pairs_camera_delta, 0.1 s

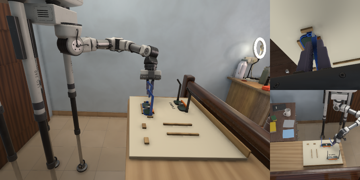R 81 14 755, -4 100 -3, 100 4 4, 10. Base. Camera 348, 6 -93 -35

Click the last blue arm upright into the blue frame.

position x=-7 y=+0 z=+4 rotation rx=-16.1 ry=-0.7 rz=-0.6 grip=-10 | base forward=+0 left=+0 turn_left=+0.0
